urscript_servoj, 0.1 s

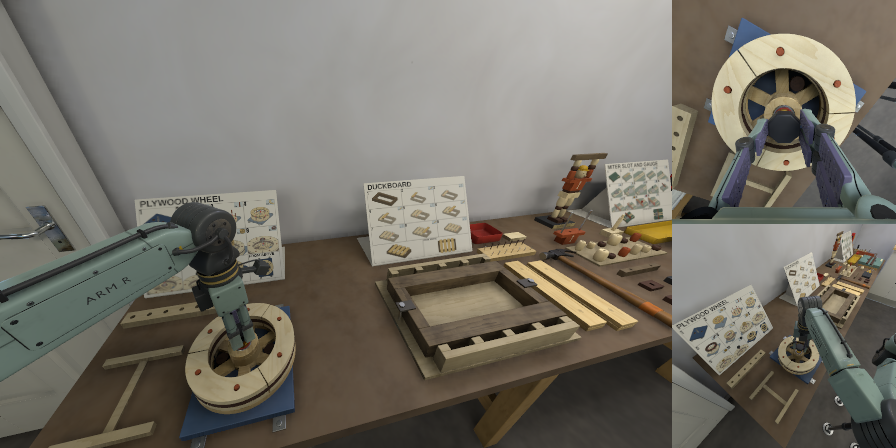R joints -85 111 74 122 -116 -92 -158, 582 116 115, -1 0 -100, -89 -46 0, 39. Torso joints 580. Base. Camera 244 -19 536, 85 -19 -49, -21 -98 0
servoj([-1.4749, 1.9320, 1.2918, 2.1339, -2.0260, -1.6042, -2.7613])
rq_move(171)
set_torso([0.580])
set_base([0.000, 0.000, 0.0000])

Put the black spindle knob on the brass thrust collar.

servoj([-1.4578, 1.8794, 1.2656, 2.1343, -1.9965, -1.6557, -2.4765])
rq_move(194)
set_torso([0.579])
